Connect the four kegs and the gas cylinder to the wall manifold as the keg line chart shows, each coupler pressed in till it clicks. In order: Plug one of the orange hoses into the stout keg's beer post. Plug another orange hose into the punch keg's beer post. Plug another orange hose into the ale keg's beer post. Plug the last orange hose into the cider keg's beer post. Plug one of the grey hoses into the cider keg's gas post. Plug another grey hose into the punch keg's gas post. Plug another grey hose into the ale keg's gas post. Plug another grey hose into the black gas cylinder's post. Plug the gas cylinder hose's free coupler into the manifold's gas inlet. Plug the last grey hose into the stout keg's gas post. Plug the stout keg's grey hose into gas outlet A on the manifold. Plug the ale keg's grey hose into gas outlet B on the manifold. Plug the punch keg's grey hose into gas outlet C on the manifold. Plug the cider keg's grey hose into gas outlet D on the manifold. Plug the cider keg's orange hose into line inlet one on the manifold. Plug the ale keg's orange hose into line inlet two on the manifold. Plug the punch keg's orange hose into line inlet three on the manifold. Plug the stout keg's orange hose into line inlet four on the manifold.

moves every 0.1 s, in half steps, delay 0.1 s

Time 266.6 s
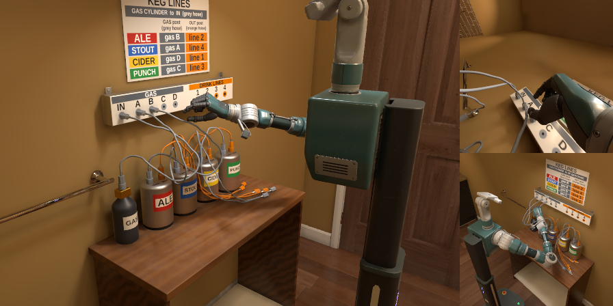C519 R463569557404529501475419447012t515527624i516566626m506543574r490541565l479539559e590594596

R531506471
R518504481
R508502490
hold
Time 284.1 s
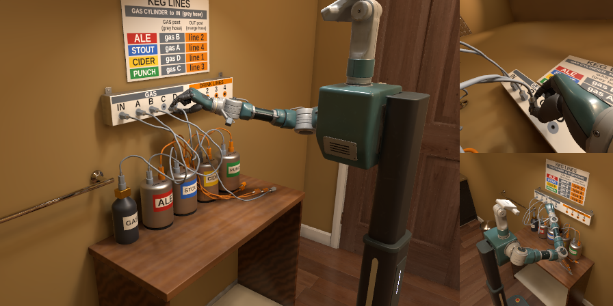C519 R446568581407535493470413460006t515532624i516560625m507546563r490543555l478542551e576588615

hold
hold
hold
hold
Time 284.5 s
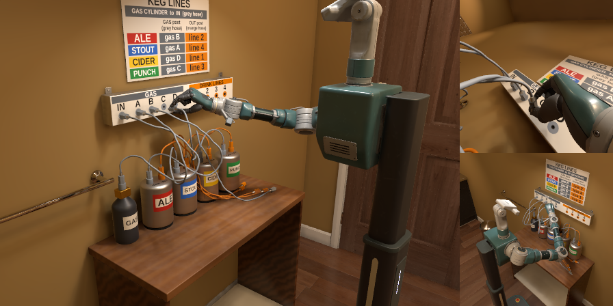C519 R446568581407535493470413460006t515532624i516560625m507546563r490543555l478542551e576588615

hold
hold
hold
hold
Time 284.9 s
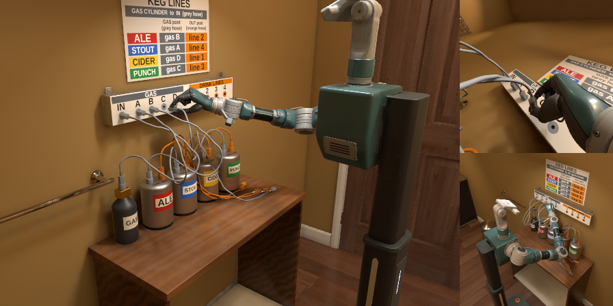C519 R446568581407535493470413460006t515532624i516560625m507546563r490543555l478542551e576588615

Rt502520493
hold
hold
hold
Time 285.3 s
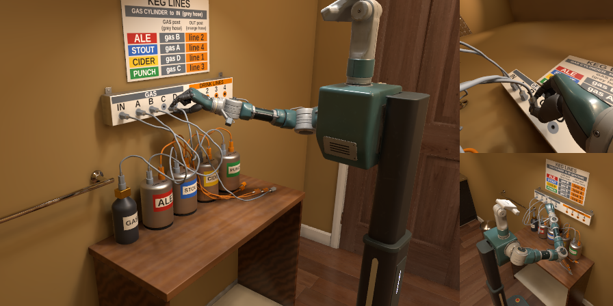C519 R446568581407535493470413460006t514532624i516560625m507546563r490543555l478542551e576588615

hold
hold
hold
hold
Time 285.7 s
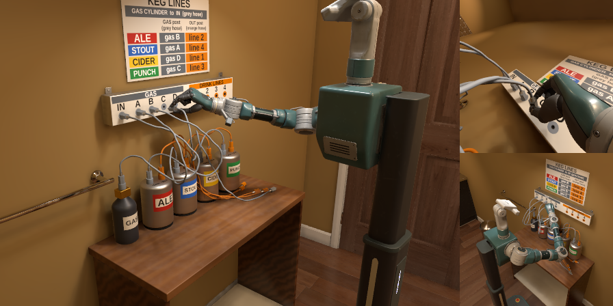C519 R446568581407535493470413460006t514532624i516560625m507546563r490543555l478542551e576588615

R499498497503500503500
R496498500506498507500
R491498501509496510500t504522492i502482493l500499500
R488498504510494513500t505522492
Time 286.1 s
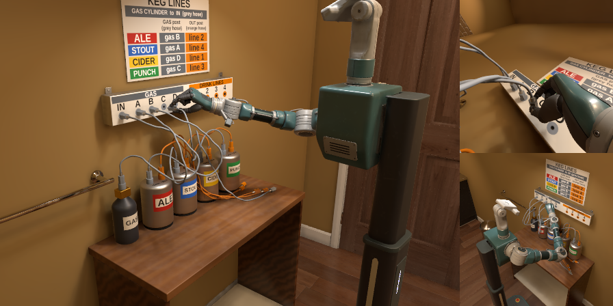C519 R446567582406533493473414457006t514532624i516560625m507546563r490543555l478542551e576590614

R488500502510496513500t506526490i504478491
R493500502507498509500t506530487i505474489
R498498499504498506500t506534484i505471485
R501498498t506532485i501471486
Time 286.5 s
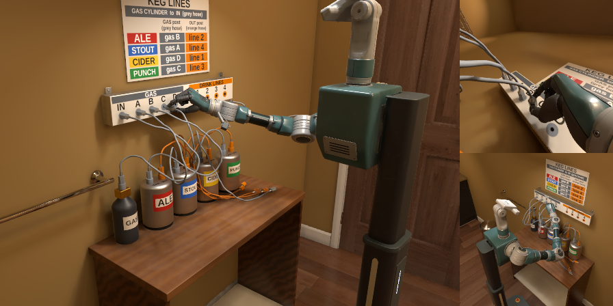C519 R444567583404526492481415451005t513533624i518560625m507546563r490543555l478542551e573595609

Rt507528488i504475489
Rt506520493i503483494m500500499l500501500
Rt505519493i502484494
Rl501500500
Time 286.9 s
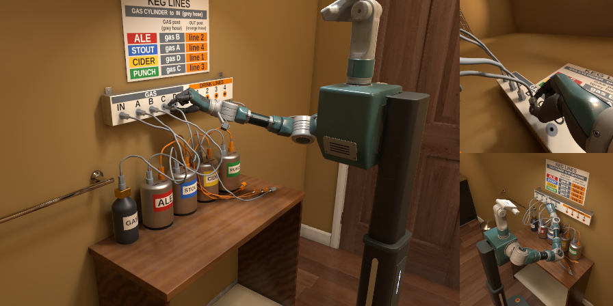C519 R444567583404525492482415451005t515533624i516561625m507546562r490543555l477542550e573595608

hold
hold
hold
hold
hold
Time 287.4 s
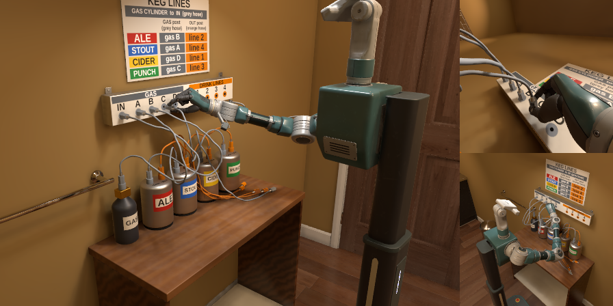C519 R444567583404525492482415451005t515533624i516561625m507546562r490543555l478542550e573595608

hold
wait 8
Rt502519493m500499501
hold
hold
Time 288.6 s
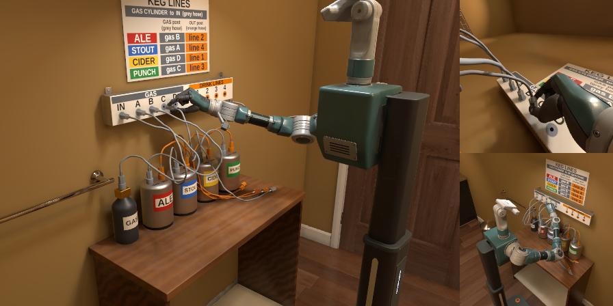C519 R444567583404525492482415451005t515533624i516561625m507545562r490543555l478542550e573595608

hold
hold
hold
hold
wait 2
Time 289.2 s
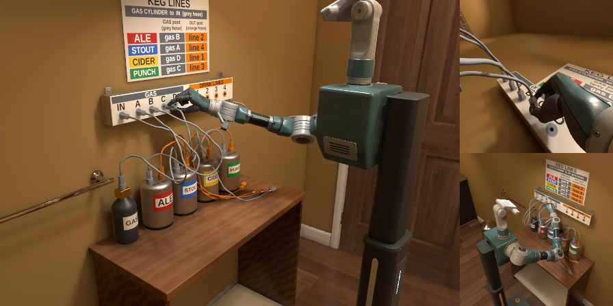C519 R444567583404525492482415451005t514533624i516561625m507545563r490543555l478542550e573595608

hold
R498500499500498500500
R495502502e490504492
R492502503498498499500e489504489
R490502503t503521492i504481492e488498491
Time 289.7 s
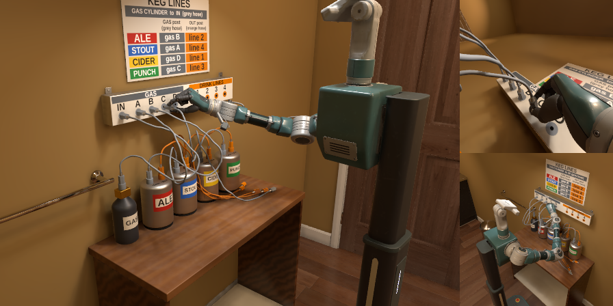C519 R443567584404525491482415451005t514533624i516561625m507545563r490543555l478542550e572596608

R492500503t502519494i503483494e490496494
R491500505e490496494
R491500505t503523491i502479492e490498494
R490500504t504527488i504475489e490498494
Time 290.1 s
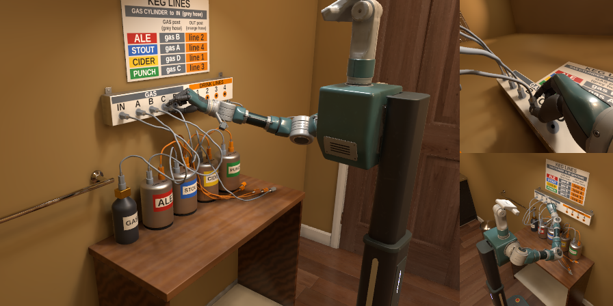C519 R442567585404525490482414452005t514533624i516561625m507545563r490543555l478542550e571595607

R492502503t504531486i505472486e491500494
Rt505534483i507468483e494498498
Rt505537481i507465480
Rt506539479i508463479
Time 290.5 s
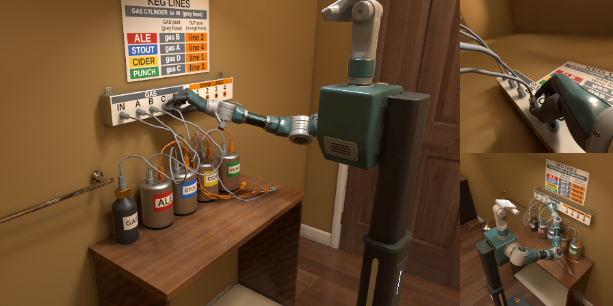C519 R441568585404525490482414452004t514534624i516560625m507545563r490543555l478542550e570595606

hold
hold
hold
hold
R496498500
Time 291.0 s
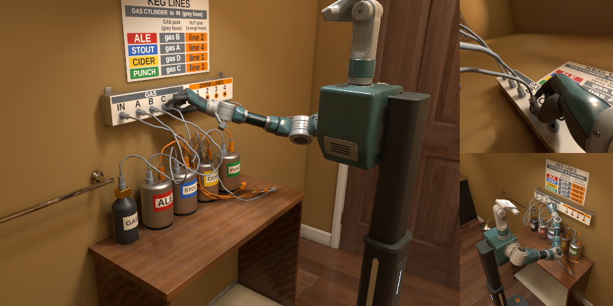C519 R441568585404525490482414452003t514534623i516561625m507545563r490543555l478542550e570595606

R495498502
R491498505
R488500508
R485502511
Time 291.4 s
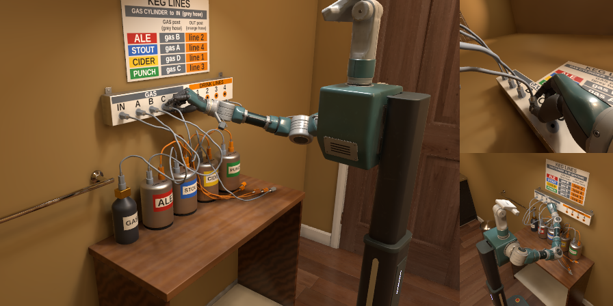C519 R441567585404525490482414452003t515534624i516560625m507545563r490543555l478542550e569595606

R484506513
R483506517t502538480
R480508518
R481508514501502498500
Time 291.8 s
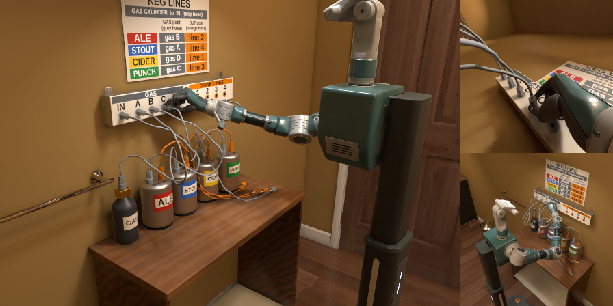C519 R440567586404525490483414451003t517534623i516561625m507545563r490543555l478542550e568594605

Rt504538480i508463479
hold
hold
R487506510t501520492i504480492
R491504507t499500500i499500500
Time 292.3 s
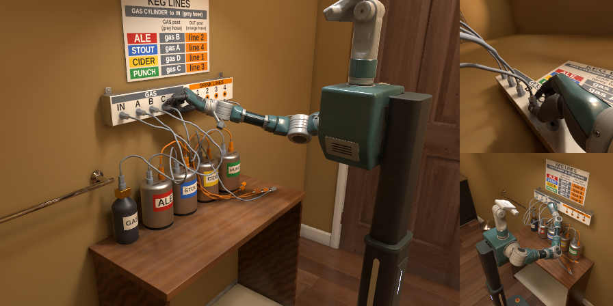C519 R440567586404525489483414451003t518534623i516561625m507545563r490543555l478542550e567594605

R492504503t499499500i499501500
R496502499t498498500i498500500
R504498491t499497500i500500499
R508496490t499496500i500501499
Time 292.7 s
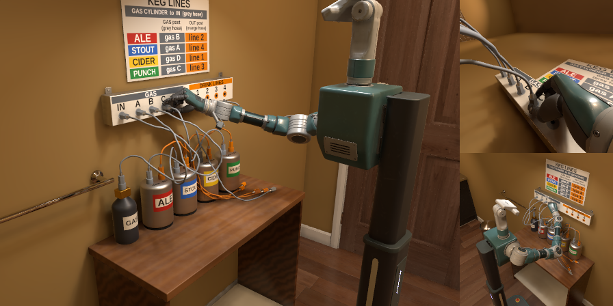C519 R439568587404526490482414451005t519534623i516564625m507545563r490543555l478542550e568594605

R516494491t499496500
R524492494
R536492497t499497500m500499503r500498502l500499502
R548492493501502503500t498498501i499500501m500499507r500499504l500499503
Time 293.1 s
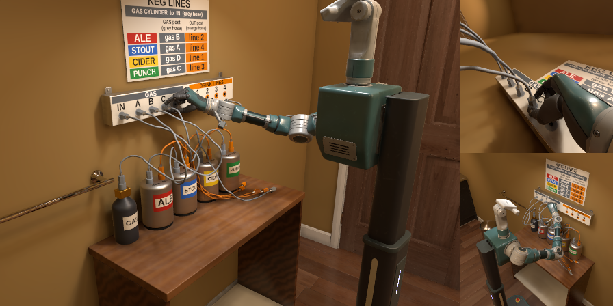C519 R441567587404526491482415451010t518529623i516565624m507545563r490543555l478542550e571594608

R565494487500502504500m500498507r500498507l501498506
R579498480500504504500i499500501l501499503
R589502471500506506500t499500500m500499503r500500503
R594506464498508506500r500500502l500500502
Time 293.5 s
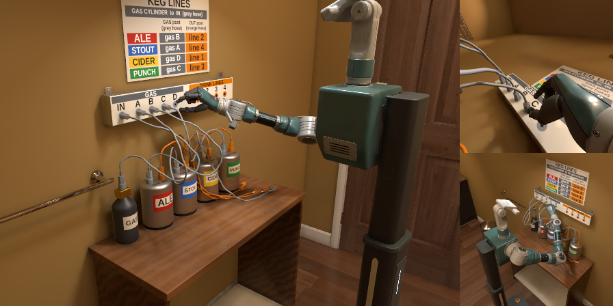C519 R454566585403524493483414452012t516527624i515566626m507542570r490540562l478540556e582598613

R595508460498508506500m499500502r500500502
R597510461497510503500i500500499m499501502
R593516470496514500500r500500502l501500502
R589522486494518498500m500501502
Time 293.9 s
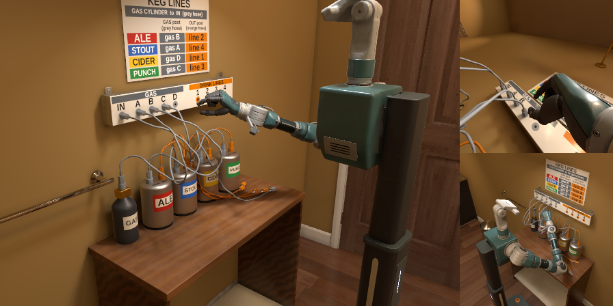C519 R474567578402520499483413454012t515527624i515566626m506542572r490541564l478540557e599605615

R584530505496522494500e588508507
R579534523496526490500r500500501
R574540540497530486500
R569546549498532484500
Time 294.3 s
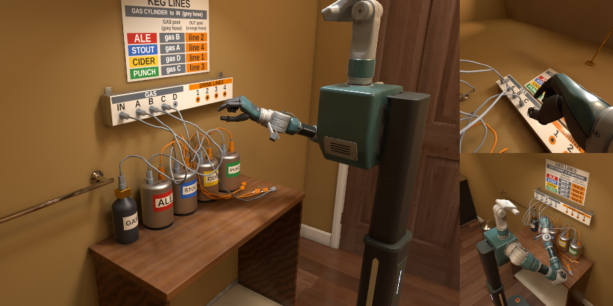C519 R492573580404524513473412461012t515527624i515566625m506543574r490541566l479540559e617607616

R565546554500532483500
R562546555502532479500
R557546557504532478500e563466510
R553546556504532478500l500499501e555468509
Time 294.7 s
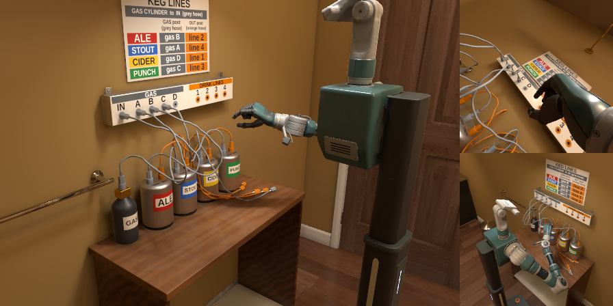C519 R506583592413536534454416470012t515527624i515566625m506543574r490541566l479540559e633603617

R551548557504532478500e548472504
R548548558504532478500e542474502
R546548557505530476500
R543550554503528475500
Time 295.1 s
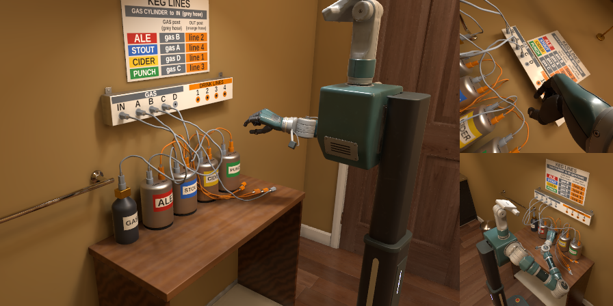C519 R518593605429547553436426480012t515527624i515566625m506543574r490540566l479539560e643598618

R544552547501528475500
R542556540500528474500
R540560529498528473500
R536564523495528474500
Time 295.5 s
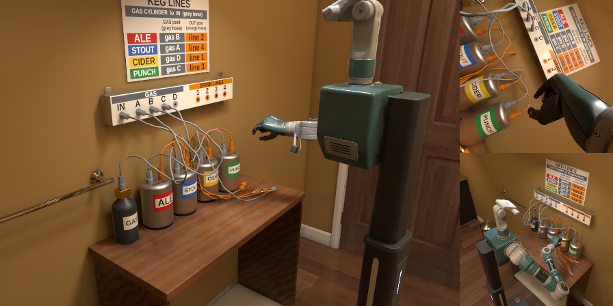C519 R528605617450557565421438494012t515527624i515566625m506543574r490540566l479539560e648595618

R531568519493526474500
R528572517494526472500e484516498
R525574518494526472500
R520574521492524471500
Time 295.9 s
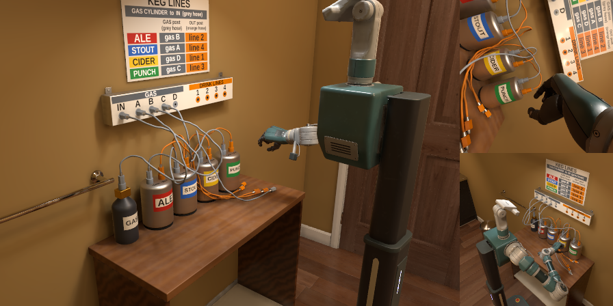C519 R535619622475567570412454512012t515527624i515566625m506543574r490540566l479539560e646598617

R517576522493524469500
R515574521495524470500
R515572521495524470500
R513570520493524469500e461522495
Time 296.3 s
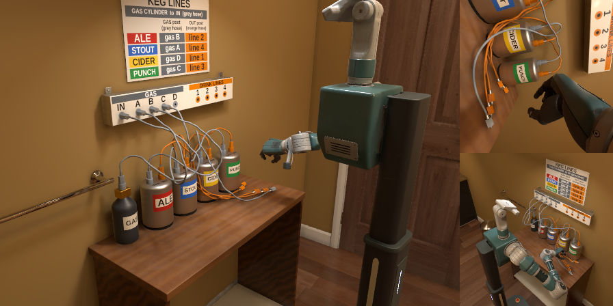C519 R540635627501573569408474529012t515527624i515566625m506543574r490540566l479539560e640604615

R513566522493524469500
R511564522494524472500
R508562518494524472500
R504560517494522472500
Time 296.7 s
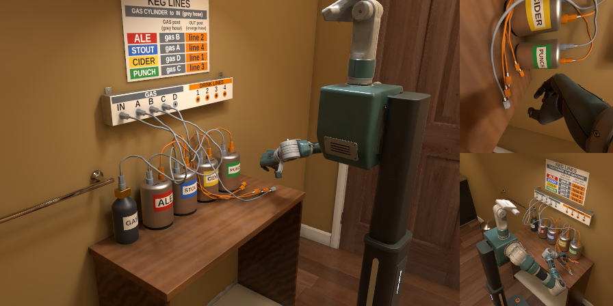C519 R544650632529573562411496545012t515527624i515566625m506543574r490540566l479539560e632609614

R498558516492520476500
R494556515493518480500
R492548510495512485500
R493538508499508491500
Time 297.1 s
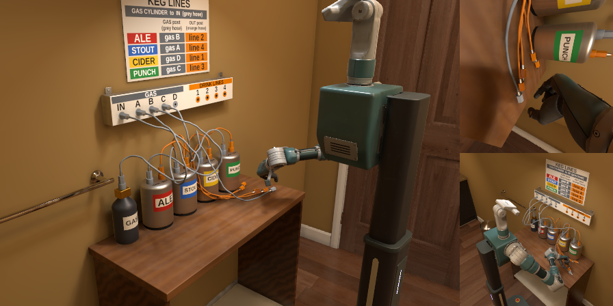C519 R545662635550569553420514558012t515527624i515566625m506543574r490540566l479539560e621614610

R494526504e482502497
R495516502
hold
R499502497
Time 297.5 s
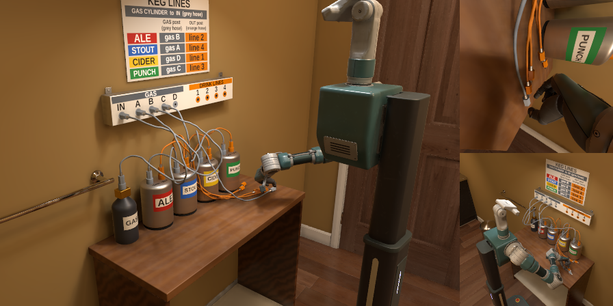C519 R544669637555567550423518561012t515527624i515566625m506543574r490540566l479539560e617615609

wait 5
R501498498
hold
hold
hold
R507504509497498497500
R515510521495494496500
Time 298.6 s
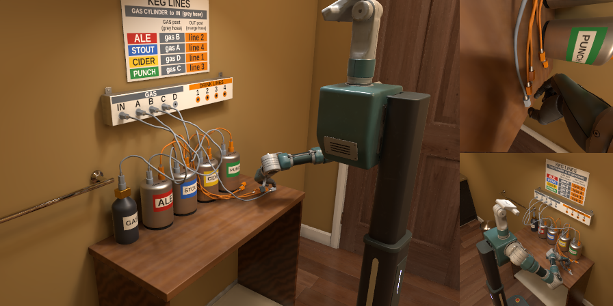C519 R544669637554567550422517561012t515527624i515566625m506543574r490540566l479539560e617615609

R518516524497494497500
R514520519499494497500
R510518506
R508512497
